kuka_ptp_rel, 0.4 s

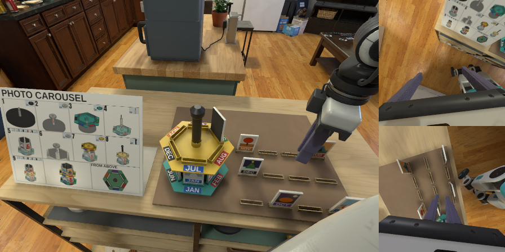R joints 123 101 -107 134 -84 104 1, 271 -401 996, 1 0 -100, -56 83 0, 21. L joints -15 132 29 96 131 -93 23, 402 362 1176, 0 0 -100, 0 -100 0, 128. Torso joints 377. Base. Head -26 44. Camera 144 -36 1350, 65 -32 -69, -44 -90 0

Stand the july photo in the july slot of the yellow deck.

R: PTP_REL {A1 -15.10, A2 17.97, A3 10.53, A4 2.86, A5 -5.84, A6 -2.68, A7 -31.84}
L: PTP_REL {A1 0.08, A2 0.10, A3 0.08, A4 -0.21, A5 0.12, A6 -0.22, A7 -0.07}
SET_torso({t1 -1.7})
